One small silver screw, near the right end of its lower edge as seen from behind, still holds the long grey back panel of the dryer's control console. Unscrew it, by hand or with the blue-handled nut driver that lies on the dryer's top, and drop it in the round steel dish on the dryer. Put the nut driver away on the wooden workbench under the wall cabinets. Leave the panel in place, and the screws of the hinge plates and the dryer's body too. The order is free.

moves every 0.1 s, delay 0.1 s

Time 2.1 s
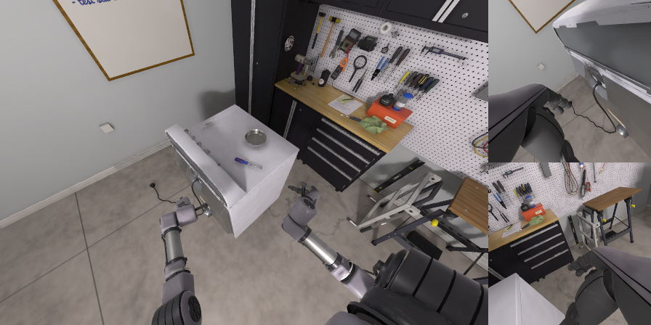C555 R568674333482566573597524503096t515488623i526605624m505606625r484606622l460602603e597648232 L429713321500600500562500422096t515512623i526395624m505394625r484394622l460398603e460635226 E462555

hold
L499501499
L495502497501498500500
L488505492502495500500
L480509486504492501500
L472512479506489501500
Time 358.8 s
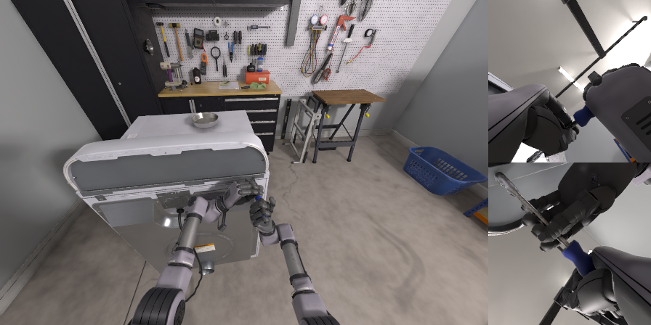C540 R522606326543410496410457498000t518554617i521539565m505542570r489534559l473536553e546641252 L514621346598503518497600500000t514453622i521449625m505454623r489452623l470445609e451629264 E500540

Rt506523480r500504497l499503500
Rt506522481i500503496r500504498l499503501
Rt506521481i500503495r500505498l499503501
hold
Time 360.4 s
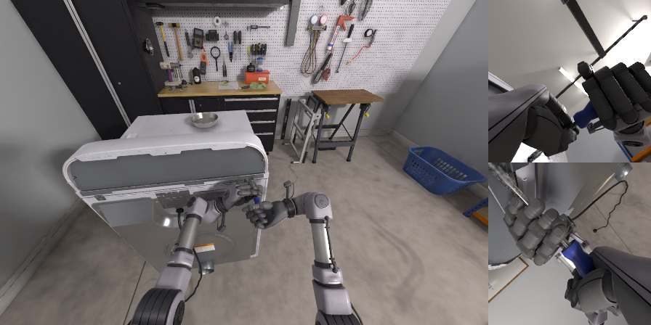C540 R500614323417452473450586500000t520562609i521539564m505538568r489534561l473538555e555638256 L514622346598503519497600500000t514454622i521450625m505455623r489452622l470445609e450630264 E500540

R496504506509498485500t506520481i500503499r500502494l501495499 Li498522488
Ri500504498r500502492l501495498 Ll500503499
Rt506520481r500502491l501494497 Ll500502500
Rt500502502m500504498r500502491
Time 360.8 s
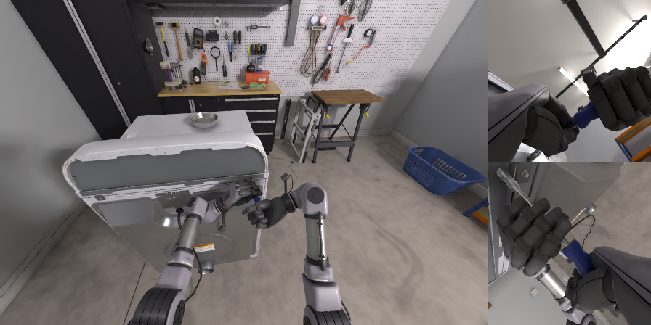C540 R499617323406479474476597508000t521564607i521540564m505538565r489535561l473535555e548636258 L514622346598503518497600500000t514454622i521450625m505455623r489452622l470443609e450629264 E500540

R497500505t494472514i500504497l500500497
R497500505504495498500t493469514m500505499l499503498 Ll500503499
Rt493466511i500504498m500506501r500503494l499504500 Ll500504499
Rt494468505i501505500m500507502r500504496l499505502
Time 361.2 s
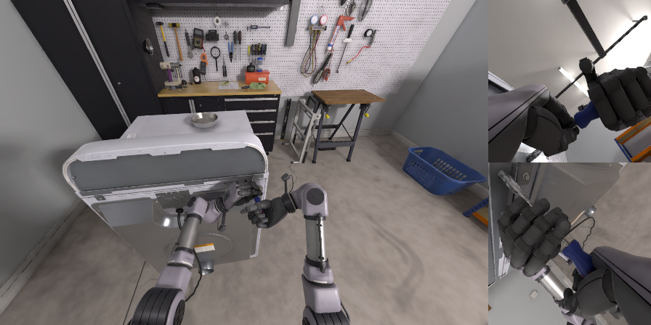C540 R499618323405480475478597509000t516543619i521538563m505536564r489533559l474534553e548637257 L514622346598503518497600500000t514454622i521450625m505455623r489452622l470443610e450629264 E500540

Rt496475502i501506501m500508503r500504497l499506502 Ll500503499
Ri501507502m500508503r500504498l499506502 Ll500503499
Rm500508503r500504497 Ll500503499
Rl500501501
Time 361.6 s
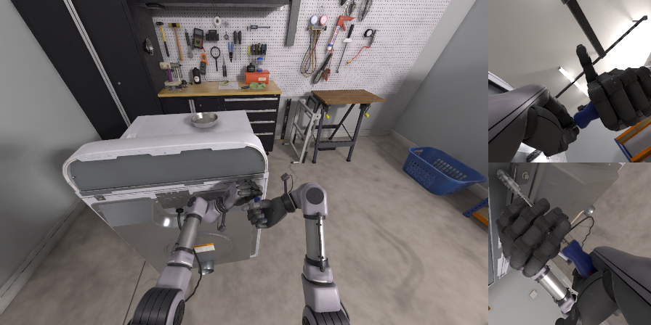C540 R499618323405480475478597508014t510510624i521540565m505538566r489535562l473538555e548636257 L514622346598503518497600500000t514454622i521450625m505455623r489452622l470443609e450629264 E500540

Ll500502499
Ri500500493m500503495r500503495l501496498
Ri500500491m500502493r500502494l501495497
Rm500502492r500502493l501495497 Ll500501500
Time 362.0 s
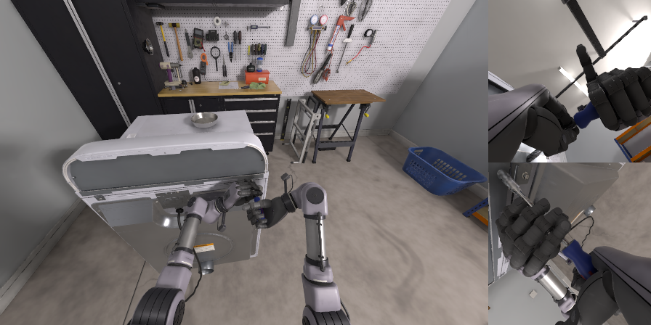C540 R499618323405481475478597508017t510508624i522542569m505538567r489535562l473537556e548636258 L514622346598503518497600500000t514454622i521450625m505455623r489452622l470443609e450629264 E500540

R498499506504497501500i500500491m500503495l500497496
R499496510501505506500i500500491m500505498l500501496
R500493513498513515500m500507502r500505498l499504498 Ll500502500
R505487514494513532500
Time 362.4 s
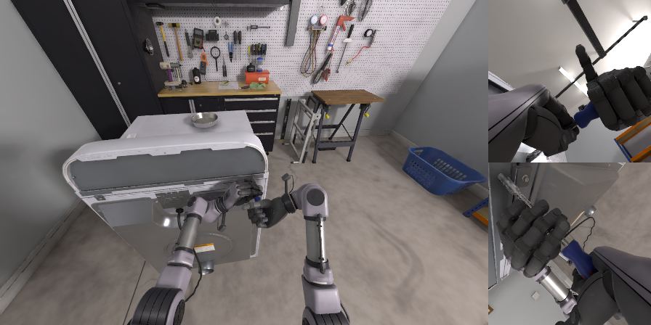C540 R499617324404478480476597509014t510508624i521539566m505535562r489533558l474533552e548638256 L514622346598503518497600500000t514454622i521450625m505455623r489452622l470442609e451629264 E500540

R512481512492507549500 Ll500502499
R520481511492502557500i501506500m500505499r499506502l500502505 Li498523487l500503499
R524483510493501560500i501507502m500505498r499507503
R525488510494501559500i501506501m500504496l500502506 Ll499500500
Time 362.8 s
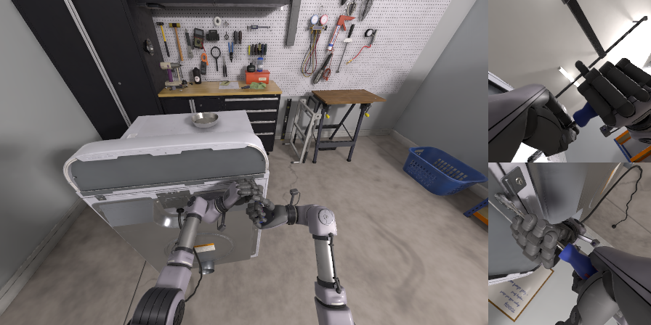C540 R503608327433426499426567502016t510508624i521540565m505539567r489535560l473536553e557647246 L514621346598503518497600500000t514453622i521449625m505454623r489452622l470444609e450629264 E500540

R526493510495501561500i500503496m500502494r500504498 Li498524487
R527499510495501561500i500500491m500501491r500502493l500500499
R527502509497501557500m500501491r500501491l500499495
R520501503510505539500 Ll500501500
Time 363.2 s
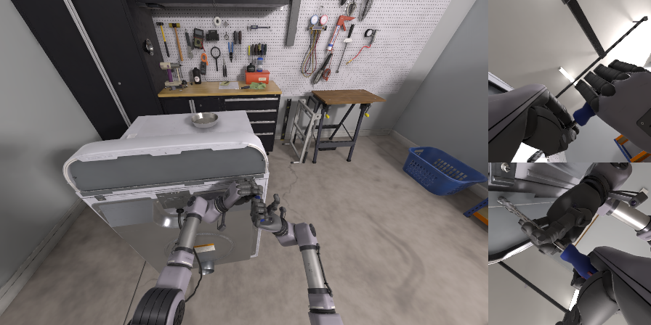C540 R517604329509401510400491499019t510508624i522544569m505540565r489539563l473538559e552649242 L514621346598503518497600500000t514453622i521449625m505454624r489452622l470444609e451629264 E500540

R511497497523510518500m500502499r500500492l500499494 Li498524487l500501500
R507495498520510506500m500505499r500503493l500500494 Ll500501500
R507494501m500507503r500502493l500500493 Ll500501500
Rm500508503l500501493
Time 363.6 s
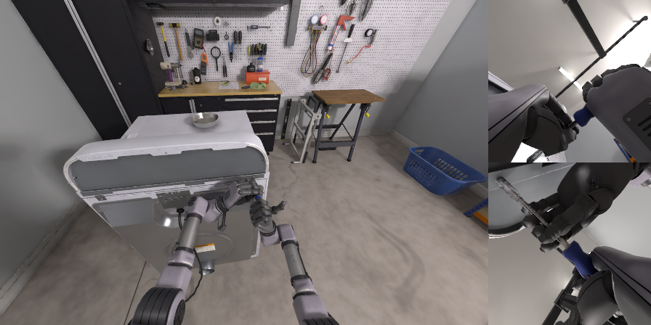C540 R522606327542409497409458498017t510508624i522542567m505537564r489535560l473536555e546641252 L514621346598503518497600499000t514453622i521449625m505454623r489452622l470444609e451629264 E500540

Rm500508503r500503494l499502494
Rt500498500i500500496m500507502r500503495l499503496 Ll500502500
R506493503508507500500t502513500i500501493m500503496r500504497l499503498
Rt505530500i500500492m500500492r500504498l499503500
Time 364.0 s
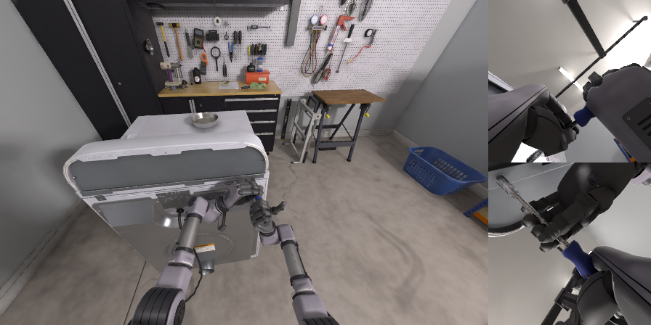C540 R522606327543410497410457498019t510508624i522542567m505542570r489534559l473536552e546641252 L514621346598503518497600500000t514453622i521449625m505454623r489452622l470444609e451629264 E500540

Rt507536496i500500491m500500491r500505498l499503501 Ll500503499
Rt507538491r500505498l499503501 Ll500503499
Rt508537482i500501491
Rt508533480l500502500
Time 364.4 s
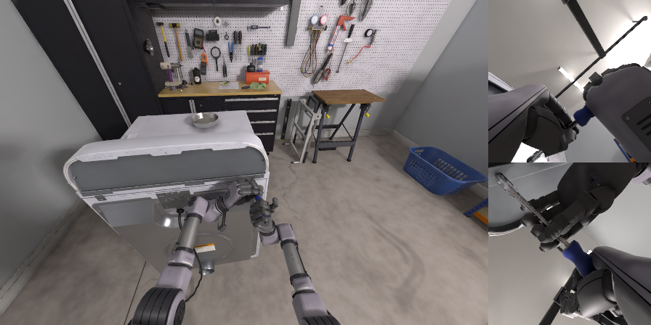C540 R522606326543410496410457497000t516545621i521540566m505541569r489536561l473537555e546641252 L514621346598503518497600500000t514453622i521449625m505454623r489452622l470445609e451629264 E500540

Rt506525481r500503495l500501499
R506495504505508500500t506522481r500503494l500500498
Rt506522481r500502493l500500497
Rt506521481l500500496
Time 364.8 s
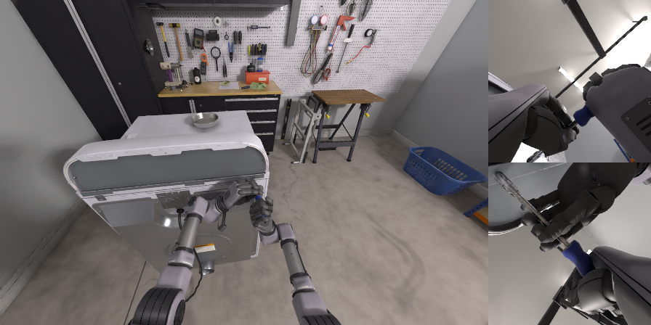C540 R522606326543410495410457497000t520561612i522541565m505540569r489535561l473536555e546640253 L514621346598503518497600500000t514453622i521449625m505454623r489452622l470445609e451629264 E500540

hold
R506494504 Ll500502500
R504493504507507497500
R496492503510506480500
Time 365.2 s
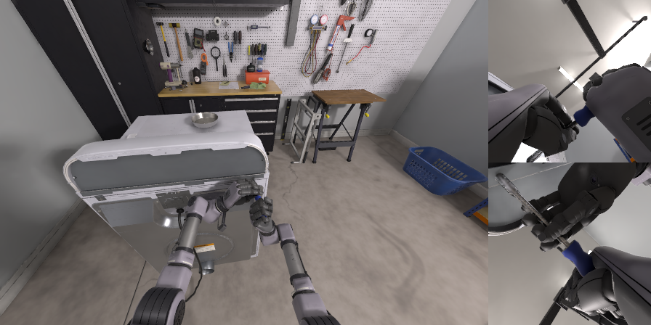C540 R522606327543410496410457498000t520562609i522541565m505540568r489535560l473536553e546641252 L514621346598503518497600500000t514453622i521449625m505454623r489452622l470444609e451629264 E500540

R488490502513506462500 Ll500503499
R484492501514506453500
R482496501515505451500 Ll500503499
R481500501516503449500
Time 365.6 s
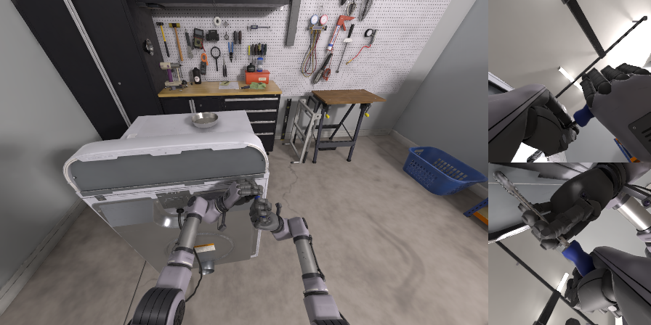C540 R515604325501401489400500496000t520562609i521540565m505539568r489534559l473536553e554643251 L514621346598503518497600500000t514453622i521449625m505454623r489452622l470444609e451629264 E500540

R481505502516503447500
R483510503516504446500t506521481i500504498r499507503l500501505 Ll500502499
R485513504516503446500r499507504l500502505
R487516504516502445500t506521481l500502505
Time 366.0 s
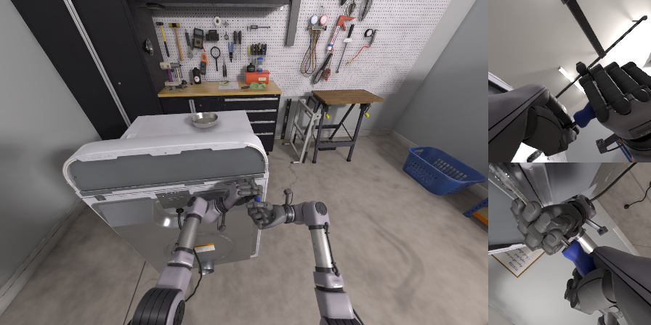C540 R504609323439424477422563497000t520562609i521539565m505537565r489533558l473535553e558641253 L514621346598503518497600500000t514453622i521449625m505454623r489452622l470444609e451629264 E500540

R491516505516502449500t505520481r499507503l499503503 Ll500501500
R493511505512501466500i500503496r500504498l500502500 Ll500501500
R495504506508499485500t505519481r500503495l500502497
hold
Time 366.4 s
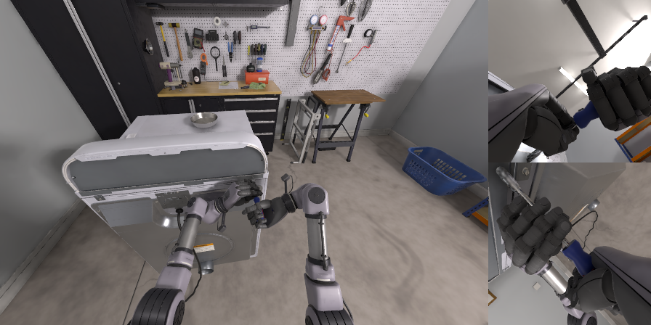C540 R499617323407477473474596506000t521565606i521540564m505538564r489536564l473537558e549636258 L514622346598503518497600500000t514454622i521450625m505455623r489453622l470443609e451629264 E500540

hold
Rt500503501i500502498m500504500r500502495l500498498
Rt493472515i500503497m500506500r500502493l501497497
Rt493468515i500503496m500507501r500501491l501497496
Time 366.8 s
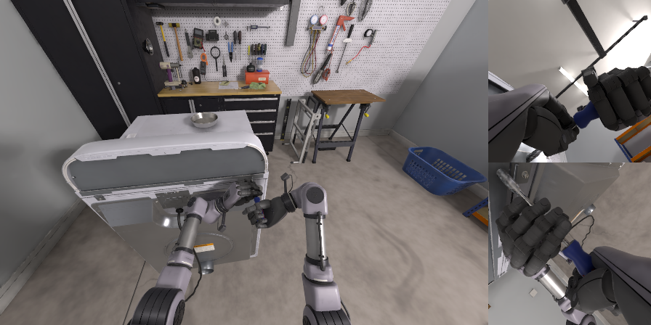C540 R499617323406480474477597508000t521563607i521540564m505537564r489536562l473537555e548636258 L514622346598503518497600500000t514454622i521449625m505455623r489453622l470443609e450629264 E500540

Rt492466512m500508503r500502491l500499496
Rt494467505i500504498l500501496
Rt495475502i501505500m500508504l499503497
Ri501506501r500503494l499504499
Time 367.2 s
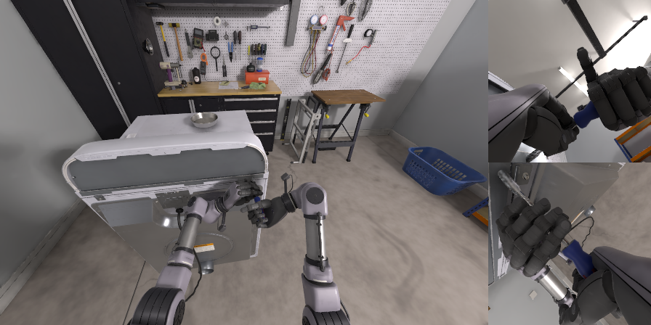C540 R499617323405481475478597509000t511524623i521538563m505536564r489534560l473535553e548636258 L514622346598503518497600500000t514454622i521449625m505454623r489453622l470443609e450629264 E500540

Ri501507502r500503495l499504500
Ri501508503m500508503r500504496l499504501
hold
Ri500500491m500504497r500504497l501498502
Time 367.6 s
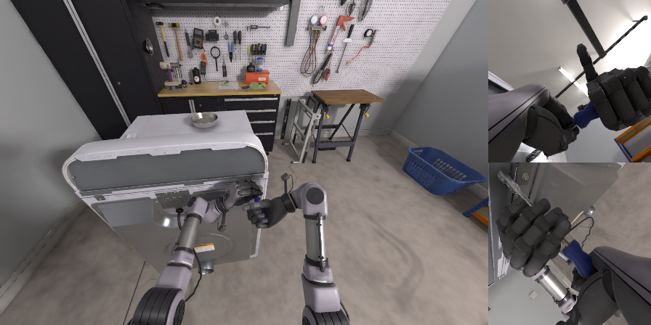C540 R499617323405481475478597509016t509509624i522542569m505537566r489535561l473538554e548636257 L514622346598503518497600500000t514454622i521449625m505455623r489453622l470443609e450629264 E500540

Ri500500491l501496501
R497499506505497500500m500504496r500503496l501496501
R499496510502506506500i500502494
R500493513498514514500m500505499l500501498
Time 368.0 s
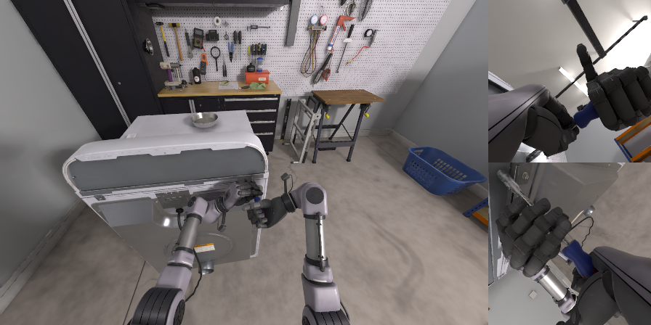C540 R499617323405481475478597509016t509508624i522541567m505536564r489534560l474534556e548637257 L514622346598503518497600500000t514454622i521449625m505455623r489453622l470443609e451629264 E500540

R505487513494513532500m500507501l499503497
R512482512492507549500
R520482511491503557500
R524485510492500560500
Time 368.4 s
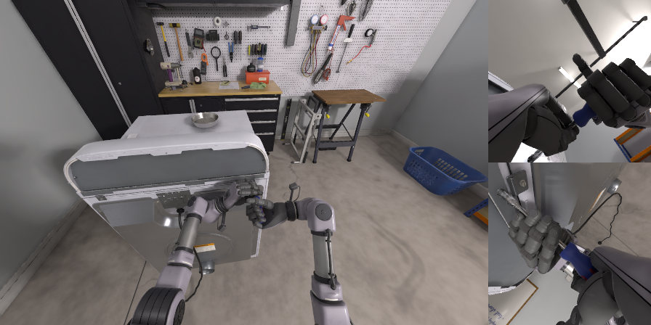C540 R501610326418442496442581506017t509508624i522542569m505538565r489535559l473536554e555645248 L514621346598503518497600500000t514453622i521449625m505454623r489452622l470443609e451629264 E500540

R525489510494500561500m500502495r500504498l500501501
R526493510494500562500m500501491l500501502
R527498510494500562500r500504496
R527502509497501558500m500501490r500503495
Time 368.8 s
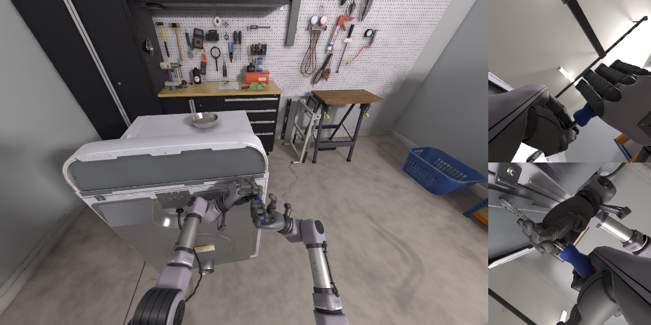C540 R513604328487401508401512499018t509508624i522542568m505541567r489536561l473536555e555649242 L514621346598503518497600500000t514453622i521449625m505454623r489453622l470444609e451629264 E500540

R519501502511506538500m500502492r500503494l500500498
R511498497523511519500m500503493r500502493l500500496 Ll500501500
R507494498520510507500
Rm500506504r500504497
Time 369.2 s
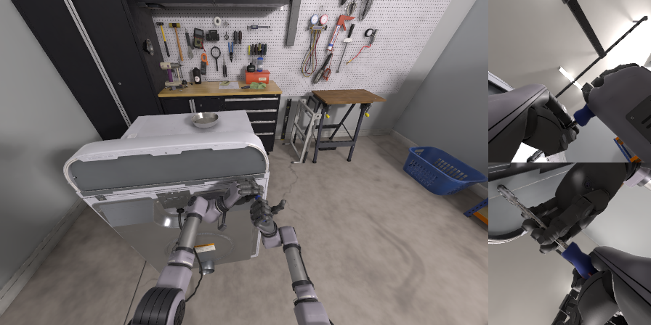C540 R522606327541409500409459499016t509508624i522542567m505537560r489536560l473536556e546643250 L514621346598503518497600499000t514453622i521449625m505454623r489452623l470444609e451629264 E500540

Rm500507503l500501495 Ll500502499
R506493503507507500500m500508503l500501494
Rm500508503r500503495l500502494
Rm500508503r500502494l500502494 Ll499500500
